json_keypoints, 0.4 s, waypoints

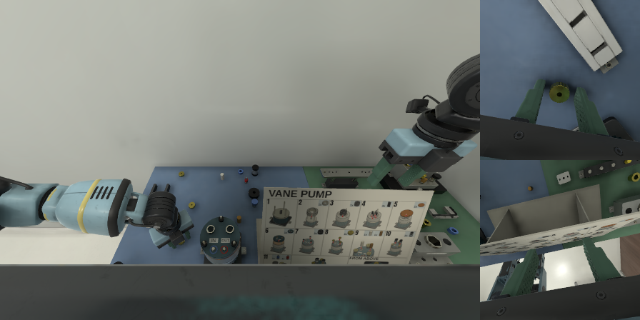R 324 -330 322, 0 0 -100, -1 -100 0, 60. L 302 201 17, -1 0 -100, 59 -81 0, 40. Base. Head 0 46. Camera 92 0 623, 70 0 -72, 0 -100 0
{"right": {"points": [324.7, -330.5, 441.7, 324.8, -290.1, 321.7, 323.9, -370.5, 321.6]}, "left": {"points": [303.1, 201.1, 137.4, 320.2, 176.9, 17.2, 284.5, 225.5, 17.5]}, "base": [0.0, 0.0, 0.000], "head": [0.000, 0.800]}

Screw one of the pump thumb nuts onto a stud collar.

{"right": {"points": [324.7, -330.5, 441.6, 324.9, -290.1, 321.6, 323.9, -370.4, 321.5]}, "left": {"points": [302.5, 201.9, 137.6, 308.5, 193.2, 17.6, 296.4, 209.5, 17.5]}, "base": [0.1, -0.1, 0.000]}
